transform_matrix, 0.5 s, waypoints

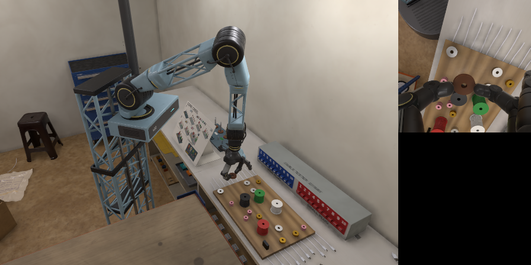R 511 128 150, 0 0 -100, 45 90 0, 34, tips 0 -31 158, 30 116 164, 0 26 160, -30 110 168. Base. Camera 758 -1016 1156, -30 79 -53, 94 34 -2
matrix: -0.895 0.446 -0.002 0.511 0.446 0.895 0.001 0.128 0.002 0.001 -1.000 0.150; gripper: 0.034; thumb: 0.000 -0.031 0.158; index: 0.030 0.116 0.164; middle: 0.000 0.026 0.160; ring: -0.030 0.110 0.168
base: 0.000 0.000 0.000

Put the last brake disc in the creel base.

matrix: -0.896 0.445 -0.008 0.503 0.445 0.896 -0.002 0.332 0.006 -0.005 -1.000 0.163; gripper: 0.020; thumb: 0.000 -0.029 0.157; index: 0.030 0.117 0.164; middle: 0.000 0.024 0.159
